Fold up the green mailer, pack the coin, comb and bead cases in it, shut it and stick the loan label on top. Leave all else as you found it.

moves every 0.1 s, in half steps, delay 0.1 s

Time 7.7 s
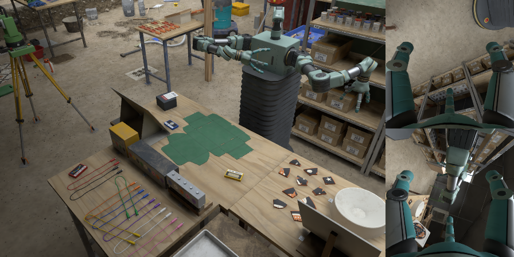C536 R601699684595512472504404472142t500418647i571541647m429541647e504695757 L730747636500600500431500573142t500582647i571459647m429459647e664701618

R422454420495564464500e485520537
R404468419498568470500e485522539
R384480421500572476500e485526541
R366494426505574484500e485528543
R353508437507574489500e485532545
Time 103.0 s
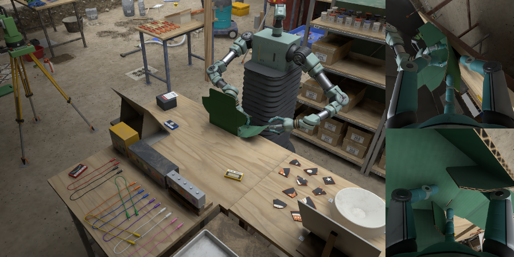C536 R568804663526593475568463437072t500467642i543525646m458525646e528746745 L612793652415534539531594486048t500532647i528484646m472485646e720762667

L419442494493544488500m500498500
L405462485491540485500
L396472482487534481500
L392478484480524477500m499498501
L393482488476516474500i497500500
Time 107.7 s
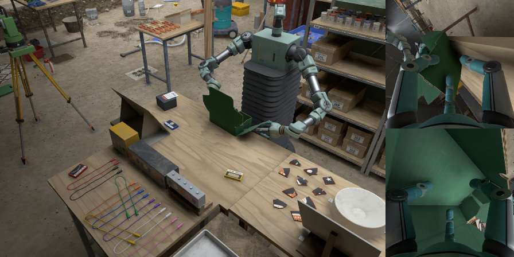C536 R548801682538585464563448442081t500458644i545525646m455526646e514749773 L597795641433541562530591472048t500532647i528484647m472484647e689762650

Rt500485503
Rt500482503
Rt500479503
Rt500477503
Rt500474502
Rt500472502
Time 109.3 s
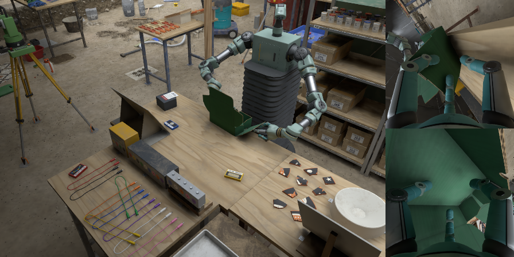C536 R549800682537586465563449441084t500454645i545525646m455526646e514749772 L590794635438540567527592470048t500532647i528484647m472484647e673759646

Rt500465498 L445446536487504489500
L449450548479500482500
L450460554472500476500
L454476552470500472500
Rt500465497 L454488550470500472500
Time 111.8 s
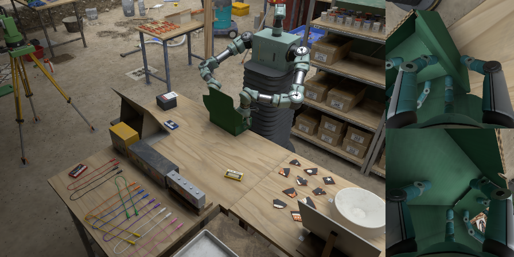C536 R549800682537586464563448442085t500452645i545525646m455526646e514749772 L566797657492599508565511425051t500532647i529482647m471482647e639742642

L500534502489500487500i500504500
L500532502489500489500i500503499
L500524500i500502499m501503499
hold
Lm501502499
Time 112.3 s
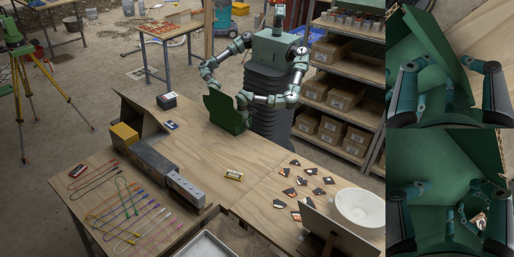C536 R549800682537586464563448442085t500452645i545525646m455526646e514749772 L567803657500600500566501425049t500532647i528485646m471484647e635743644

hold
Rt500466498 Li499501500m501502500
L500502500
hold
hold
hold
Lm501503499
hold
Lm502503499
Lm502503500
hold
hold
hold
hold
Li500501501
hold
hold
hold
Lm502503499
Li500501499
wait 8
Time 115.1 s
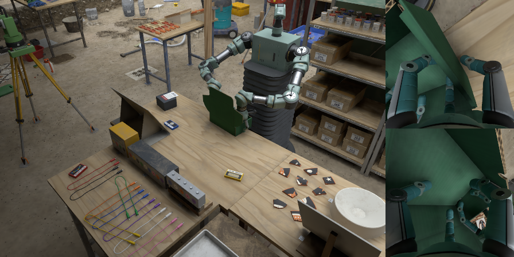C536 R549800682537586464563448442084t500453645i545525646m455526646e514749772 L566804657500600500566500425048t500532647i528484646m472484647e635744644

Lt500496500
Lt500489503
Lt500478495
Lt500473488
Lt500469482i499501500
Lt500470481
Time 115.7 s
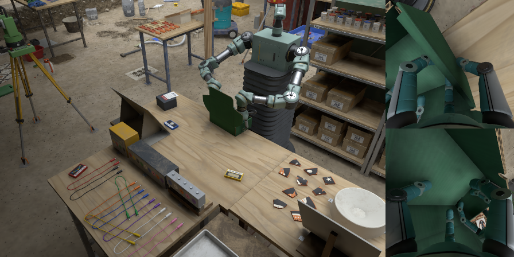C536 R549800682537586464563448442084t500453645i545525646m455526646e514749772 L567804656500600500566500425043t500520646i528480647m473480647e636744644

Lt500471480
Lt500471480
Lt500471479m501510499
L493496509
hold
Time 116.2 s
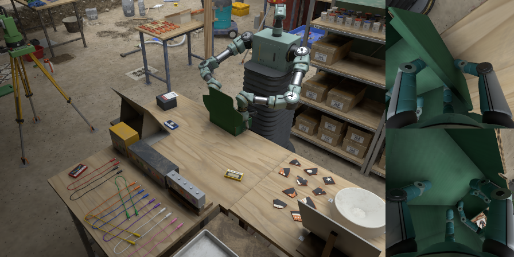C536 R549800682537586465563449441084t500452645i545525646m455526646e514749772 L568804656499600500566501425043t500517644i527477647m473477646e637744644

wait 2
L496496506
L500496504
L504494502
Rt500466498 L508494499
L508492499
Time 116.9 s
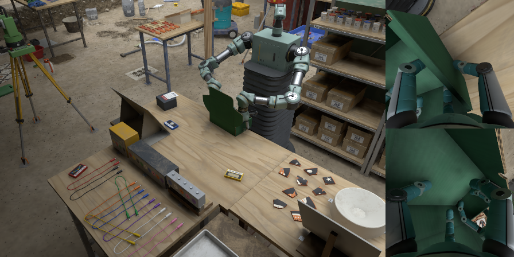C536 R549800682537586464562448441084t500453645i545525646m455526646e514749772 L568804655499600501566501425042t500514643i527476647m472476646e638744643

L506492498
L506490496
L506490496
L506488494
L506488494
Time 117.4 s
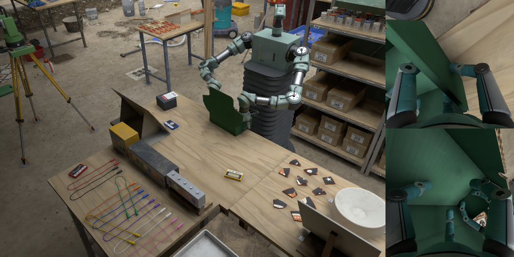C536 R549800682537586464562448441084t500453645i545525646m455526646e514749772 L570804654499600500566501425036t500506638i526476647m471476647e640744643

L506484494t500483486
L506482494
L504480494t500486489i500507499m504510498
L504480494t500487489
L504482494t500487489m504511498
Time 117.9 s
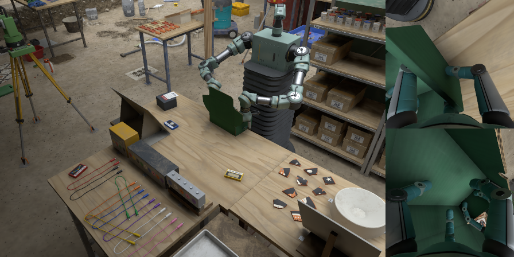C536 R549800682537586464563448441084t500453645i545525646m455526646e514749772 L572803653500600500566500425033t500498634i527478647m471478647e641742642

Lt500487488i499509499
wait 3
Rt500464497
hold
R498530506t500460495i504503500m496502500
R502508504t500459495 L498490500
R506480504498500496500t500459495i503502500m497502500 L494490502
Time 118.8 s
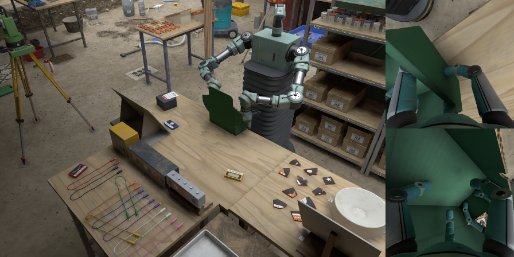C536 R549800682537586464563448442089t500451645i547527646m453527646e514748772 L572802652500600500566500425036t500496634i527476647m471476647e641742641

R505446508498514496500t500460495 L494492504
R503418516498528496500 Lt500488488
R513394511494536494500t500488496 Lt500487487
R524382504487534493500t500503501 Lt500486486
R540396501479524494500t500522505 Lt500484484
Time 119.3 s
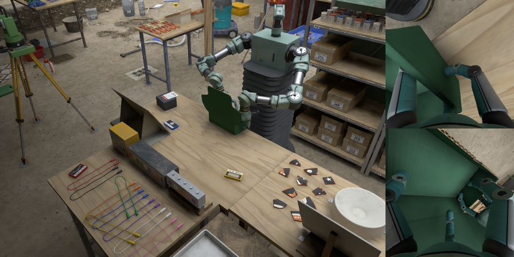C536 R550784683533584456551445433115t500415641i548528646m452528646e510740775 L571801653500600500566500425035t500496633i527476647m471476647e641741641

R548418502474512496500t500527506e495502518
R553446512466502503500t500523504
R554466522460496507500
R554476530457494509500t500505500
R555480532455494509500
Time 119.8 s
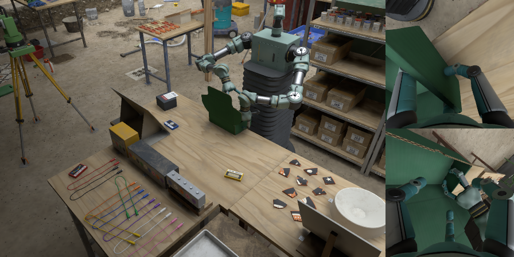C536 R560772684530571437549432446096t500443647i548528646m452528646e510745782 L571802653500600500566500425036t500496633i527476647m471476647e641742641

R556484524455494511500 L502500502
R559490512457492513500 L502504500
R563498489459492519500 L502510500
R566506471460492523500 L500516500
R567512459462494525500 L500520502
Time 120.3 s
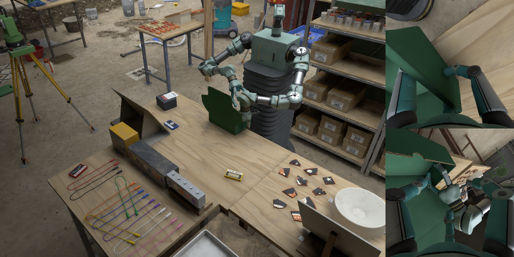C536 R572770685527552419560425472095t500444647i548528646m452528646e517760786 L571803653500600500566500425037t500495633i527475647m471475647e641743642

R567516455462494525500 L502522502
R567516455462494527500 L502522502
R563516457464494525500 L502528502
R544510469473496518500 L502528504
R523504482
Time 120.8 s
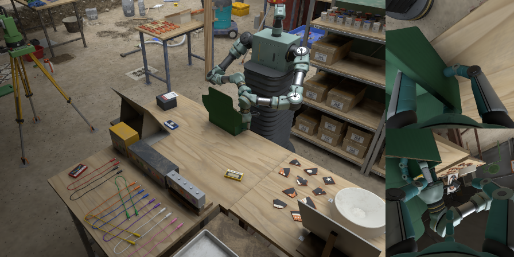C536 R586772676524534409573432494095t500444647i548528646m452528646e532776782 L571805652498600501566502425037t500495631i527475647m472475646e641744642

hold
hold
R498500500500500500500
hold
R515502481
R542504449
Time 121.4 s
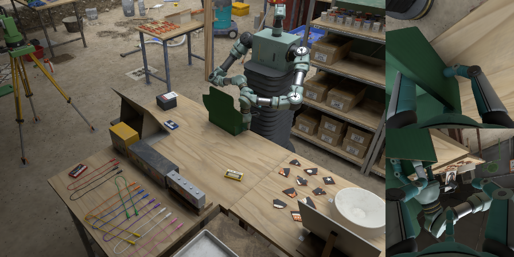C536 R587773674523532408574433495095t500444647i548528646m452528646e533777781 L571805652498600501566502425038t500495630i527474647m472474646e641744642

R557512433
R546522446 L502524504
R522530474
R504530494
R498526502
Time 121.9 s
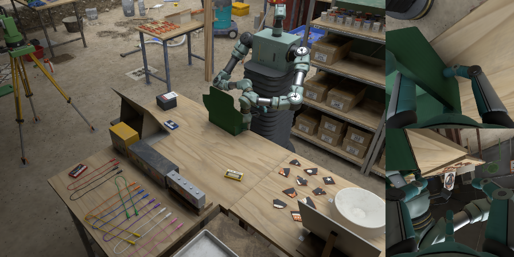C536 R595777665523532408574433495095t500444647i548528646m452528646e542781773 L571805652498600501566502425039t500494630i527474647m472474646e641744642

R494524502
R494524502
R494528502
R492534503
R492540503t500494500
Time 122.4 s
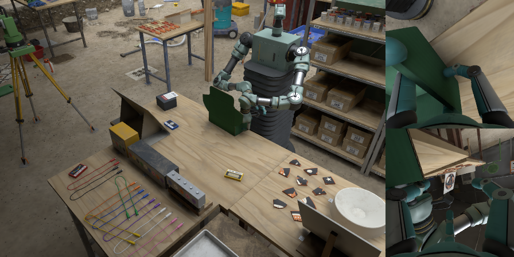C536 R593781666522531408575434496090t500452646i548528646m452528646e542782775 L571805652498600501566502425038t500495630i527474646m472474646e641745642

R494546502t500490500
R494552502t500485500
R496554502t500479501
Rt500474501
Rt500469501
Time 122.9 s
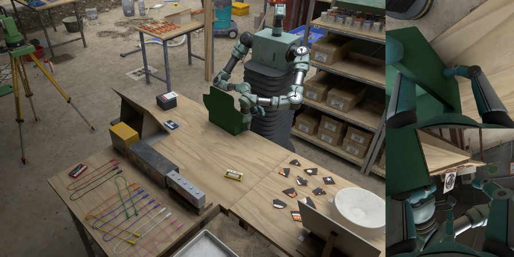C536 R592782666522531407577436497083t500463645i548528646m452528646e541782776 L571805652498600500566502425038t500494630i527474647m472474646e641745643

Rt500464500
Rt500460499
Rt500457497
Rt500455496
R498550500t500452494
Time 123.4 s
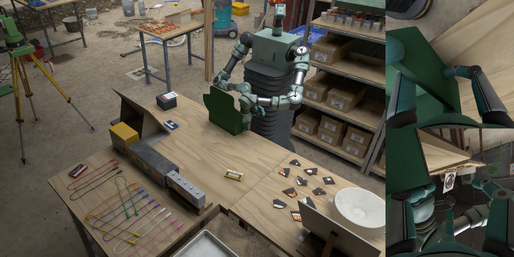C536 R592782666522530407578437497085t500459646i548528646m452528646e541782776 L571805652498600500566501425039t500494630i527474647m472474646e641745643

Rt500451492
Rt500450491
R494550498 L502520504500500496500
R496534498 L502514504
R500512498 L502508504
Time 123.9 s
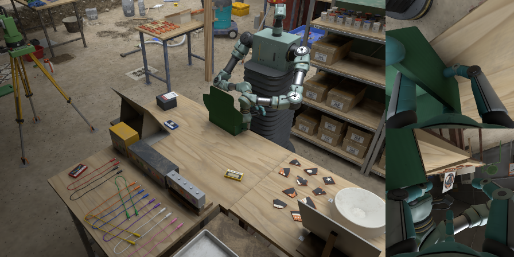C536 R594781666522531407578437498090t500453646i548528646m452528646e542782775 L571805652499600500566501425038t500495630i527474647m472474646e640745643

R502490496t500454491 L502502504
R500472498 L502496502
R479448510509504487500t500465491 L500494494
R458430525511504485500t500476492 L497496482
R425426548518504479500t500487495 L491496463498498498500
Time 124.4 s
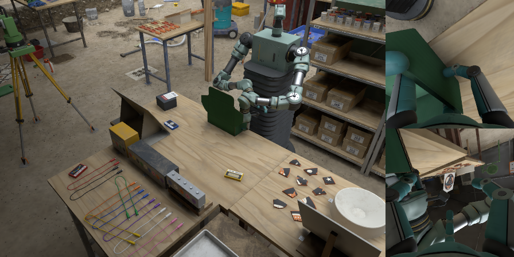C536 R592774666523534409573432494114t500417641i548528646m452528646e539779771 L570805651500600500566500425039t500494631i527472647m471474647e639743642

R407436567526504474500t500507502 L486496447500498500500
R395450574532504470500t500527507 L479498441500496500500i498513499m503516498
R389456575534506469500t500529506 L477498436500494500500
R387458575534506469500t500521503 L475498436
R393460570532504471500t500510501 L477498438498494500500
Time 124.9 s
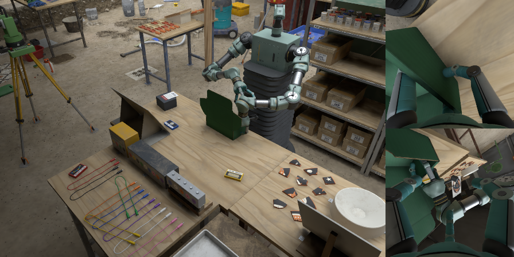C536 R571763680528548417558422475098t500440646i548528646m452528646e518760783 L566805639500600500569500427040t500493631i527473647m472473647e636742643

R424470552522502478500 L485498457
L494498476
hold
hold
hold
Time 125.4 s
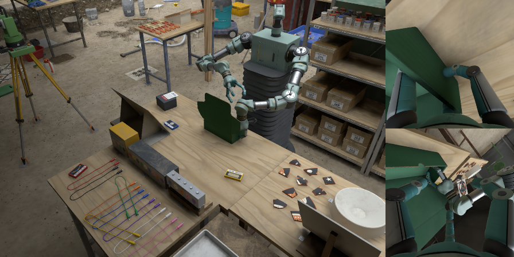C536 R562760687532553421550420467096t500444646i548528646m452528646e510749792 L564805633500600500569500428039t500494631i527473647m472474647e634741644

hold
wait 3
R504498500
hold
hold
hold
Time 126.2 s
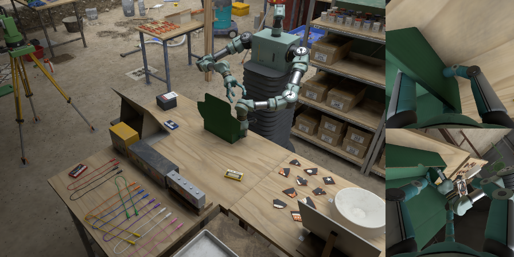C536 R562760686532553421550420467096t500444646i548528646m452528646e511750791 L564805633500600500570500428040t500493631i527473647m472473647e634741644

L502496502t500490490i496506499m505508499
Lt500496497i499503500m501504500
L500494502t500501500i501500500m499500500
L500492502t500503500i503500500m498500500
L500486504t500504500i504499500m496499500
L498482506t500504500i505498500m495499500
L498478506t500525510i512499500m487498500
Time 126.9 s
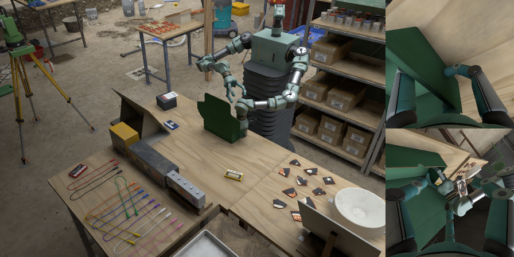C536 R562760686532553421550420467096t500444646i548528646m452528646e511750791 L564803633500600499570500428042t500498632i530471647m469472647e634741644

R496498506502502500500 L498474506t500551516i517502499m484501499
R466496525514506499500 L500450506t500569514i507507499m495506499
R430494549530512496500 L505424508t500554505i510500500m491501500
R401490566540518495500 L507402508t500522498i506498500
R393488570544520493500 L513396507502498502500t500494497i506497500m494497500
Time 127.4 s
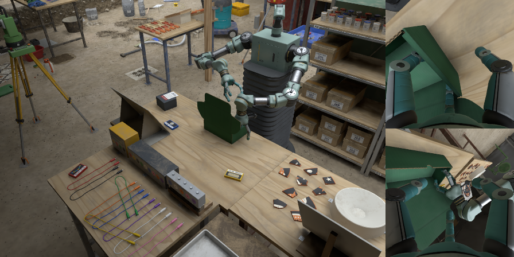C536 R553760692529562427547424455095t500444646i548528646m452528646e507741797 L563792635500600499570500428101t500569648i546473647m454474647e634734641

R406482553542520495500 L532400500509490509500t500489500i493505499m508504499
R422474532538520495500 L553406488518480521500t500482500i478513497m522513497
R437468513534520497500 L575412478524474528500t500496500i502499500m498499500e611482461
R442466504534522499500 L580414474527470532500t500500499
R442466504532522502500 L582414476526470530500
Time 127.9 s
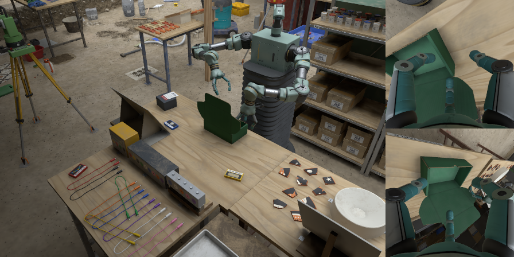C536 R535756700522579442536439430095t500444646i548528646m452528646e502725799 L573773633486599509577517439085t500554647i542476647m458476647e651726634

R444466506532520502500 L577418478524472528500
R460476507522514500500 L555440486518482521500
R480486504
R494496502
hold
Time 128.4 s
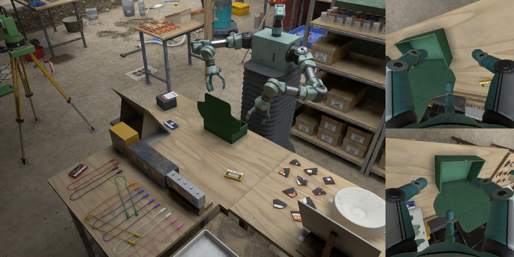C536 R527752701517587453529450418095t500444646i548528646m452528646e501716795 L583762630470594517580534451096t500556646i548472647m452472647e667724632

hold
hold
R492502507504510500500 L506500494502484496500
R481508509508518499500 L509506483502468494500
R471514514514526499500 L510508475503456492500
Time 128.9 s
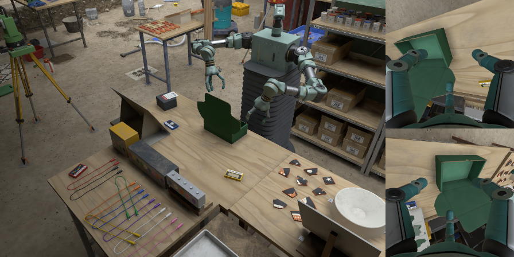C536 R526753701515587454525451416095t500444646i548528646m452528646e501716796 L583763629471594516584533457096t500556646i548472647m452472647e668724632

R467516515514528497500 L512510475503452490500
R467516515514528497500 L512510475503452490500
R467516515514528497500 L512510475503452490500
R469516514514528499500 L510510473503454490500
R469516516514528499500 L510508473503454490500
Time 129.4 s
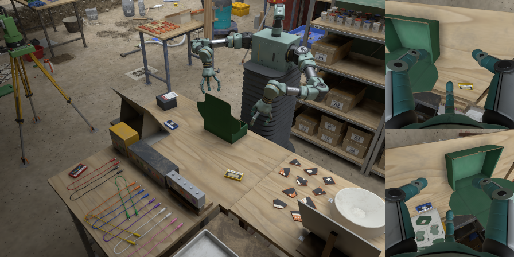C536 R519757704508592461507460409095t500444646i548528646m452528646e501714796 L585765623474596509596527490096t500556646i548472647m452472647e669722631

R469516514514528497500 L512510473503454490500
R467518515514526497500 L512508475503452492500
R467516515514526497500 L512510475503452492500
R469516514514526497500 L510508475503452492500
R469514514514528499500 L510510473503454490500
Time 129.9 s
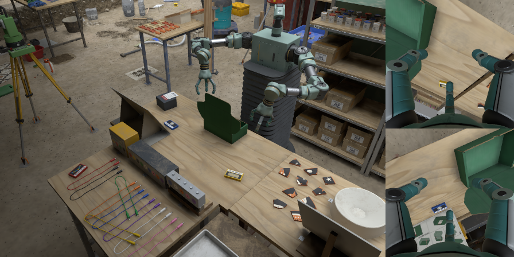C536 R511761707503595469488470406095t500444646i548528646m452528646e501712795 L588768617478598504595521523096t500556646i548472647m452472647e669720631

R469516514516528497500 L510508473503454490500
R467516515516528499500 L512510473503454490500
R467518515514528497500 L512510475503452490500
R467516515514528499500 L512510475503452490500
R469516514514528497500 L510508475503452490500
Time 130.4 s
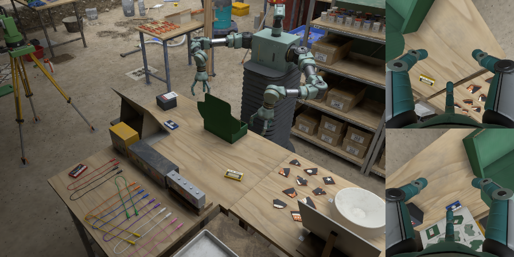C536 R504765710500598479468480407095t500444646i548528646m452528646e501711793 L590771610485599500583513555096t500556646i548472647m452472647e666718631

R469516514514526497500 L510508473503454490500
R469516514514526497500 L510510473503454490500
R467516515514528499500 L510510473503454490500
R467516515514528499500 L510510473503452490500
R467516515514528499500 L510508473503452490500
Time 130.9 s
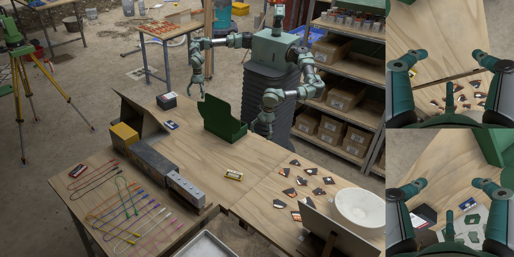C536 R497769713499599489450490414095t500444646i548528646m452528646e501709790 L592773604493600499560505580096t500556646i548472647m452472647e662716631

R467516515514526497500 L510510475503452490500
R467516515514528497500 L512510475503454492500
R469516512514526497500 L510508475501456492500
R479512510510518499500 L509504481502468494500
hold
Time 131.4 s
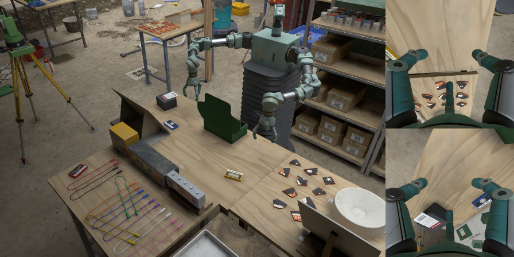C536 R490773715500600499434499425095t500444646i548528646m452528646e502709786 L594776599500600500532500595096t500556646i548472647m452472647e657715631

hold
hold
hold
hold
hold
B504502499
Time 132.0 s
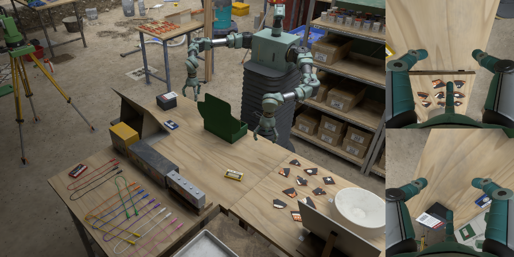C536 R490773715500600500434500425095t500444646i548528646m452528646e502709785 L594776598500600500530500596096t500556646i548472647m452472647e657715632

B512504496
B522507493
B531510491
B539513490
B545515488
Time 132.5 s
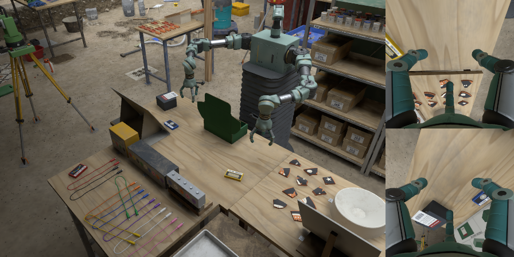C536 R483774708500600500432500427095t500444646i548528646m452528646e497709777 L585776589500600500532500595096t500556646i548472647m452472647e647715621

B549517486
B551518485
B552518484
B552517485
B549516486
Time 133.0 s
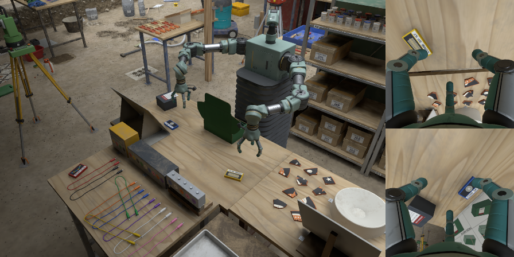C536 R469773692499600500428500430095t500444646i548528646m452528646e486709761 L564776568500600500537500593096t500556646i548472647m452472647e629715596

B545515487
B539513488
B532511491
B522508494
B513505496
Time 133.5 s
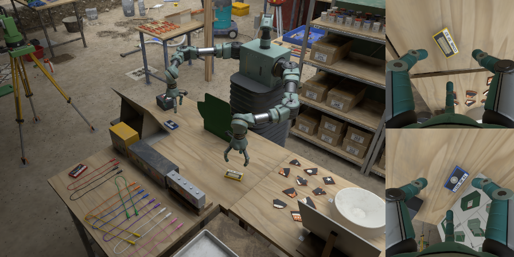C536 R457774681500600500426500433095t500444646i548528646m452528646e477709750 L548776553500600500540499592096t500556646i548472647m452472647e615715579

hold
hold
hold
hold
hold
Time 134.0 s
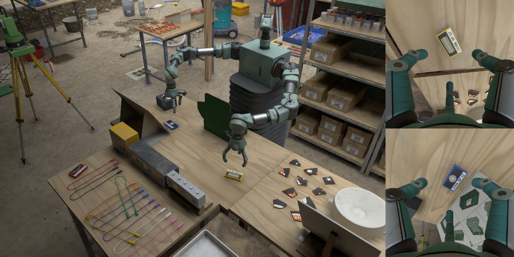C536 R457773681499600500426500433095t500444646i548528646m452528646e476709749 L547775553500600500540500592096t500556646i548472647m452472647e613715578

hold
hold
hold
hold
L502496504
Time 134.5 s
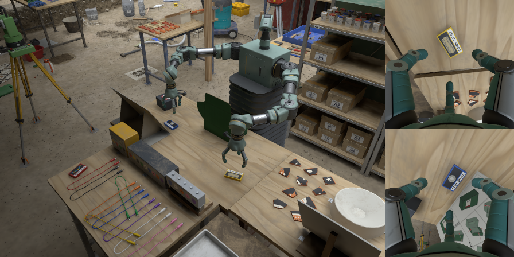C536 R457773681500600500426500433095t500444646i548528646m452528646e476709749 L547776552500600500540500592096t500556646i548472647m452472647e613715578

hold
hold
R490534495 L498530502
R477570490 L494562502
R467604484500502500500 L492592503
R463612483 L490600503
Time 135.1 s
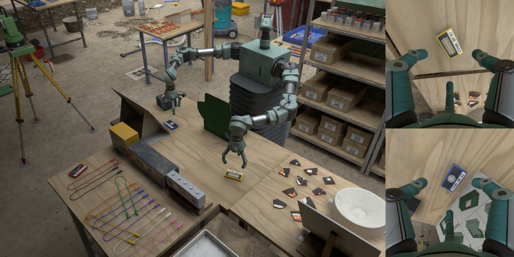C536 R454780680500600500426500433095t500444646i548528646m452528646e477715746 L546782553500600500540500591096t500556646i548472647m452472647e611720579

R469614486 L492604503
R481610491 L494602504
R492590497 L500586502
R498564500 L502562504
R500532502 L502532502
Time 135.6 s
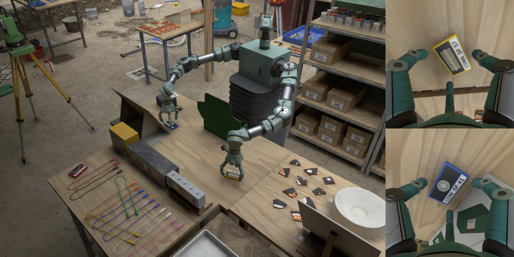C536 R449803677500600500425500434095t500444646i548528646m452528646e479728739 L544803553500600501540499591096t500556646i548472647m452472647e607731582

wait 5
R502496502
hold
hold
Rt500506500i492496500m507496500 Lt500490500i493504500m507504500
R502496502t500509500i489494500m511494500 Lt500487500i490506500m511506500
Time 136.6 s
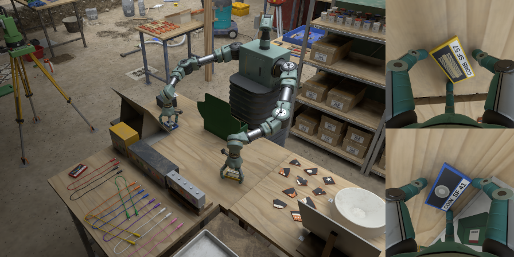C536 R449806677500600500425500434093t500445646i547527646m453527646e479729739 L544806553500600500540500592093t500554646i547473647m453473647e607732583

Rt500509500i489494500m511494500 Lt500488500i490506500
Rt500509500i490494500m510494500 Lt500489500i490506500m510506500
Rt500511500i495497500m509495500 Lt500498500i497502500m503502500
Rt500499500i501500500m504497500 Lt500491499i490507498m510507498
Rt500502499i497497499 Lt500485496i484512495m517512495
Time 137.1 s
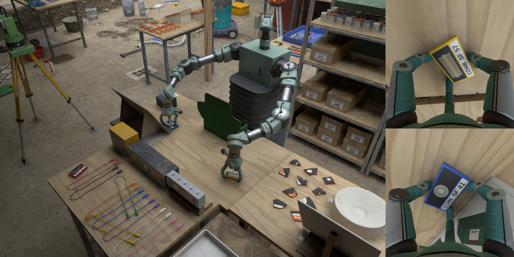C536 R449806677500600500425500434071t500454647i537523647m465522647e479729739 L544806553500600500540500592073t500545647i538477647m462477647e607732583

Rt500509498i488491497m510492497 Lt500482495i481513494m519513494
Rt500517497i480487494m518488494 Lt500478495i481514494m518513494
Rt500520496i480488494m521487493 Li486513496m513514496
Rt500522496i484487495m516487495 Lt500479496i491513497m509514497
Rt500523495i491488497m510487496 Li488513496m512512496
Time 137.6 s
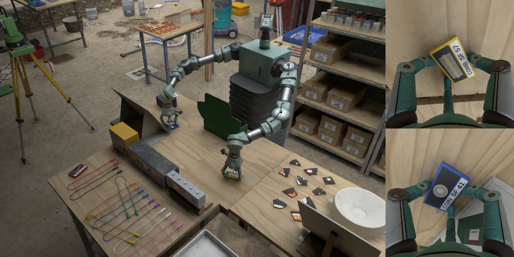C536 R449806677500600500425500434056t500453646i524520644m476519644e479729739 L544806553500600500540500592060t500545646i527479645m473479645e607732583

Rt500521496i489487495m510488495
hold
hold
R502480502 L502482502
R502462504 L504462504i490513495m509513495
R511432511500494500500 L511434511500504500500
